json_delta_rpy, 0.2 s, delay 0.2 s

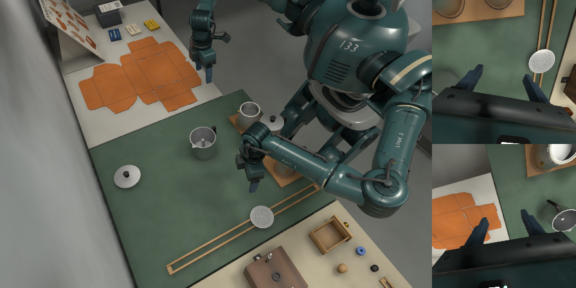R 398 -271 964, 0 0 -100, -2 100 0, 70. L 439 134 877, 0 -1 -100, 28 96 -1, 87. Base. Camera 731 478 1674, -26 -51 -82, -89 46 0

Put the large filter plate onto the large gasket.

{"left": {"position": {"x": 1.9, "y": 38.9, "z": -18.2}, "rotation": {"roll": 0.0, "pitch": 0.1, "yaw": 6.6}}}
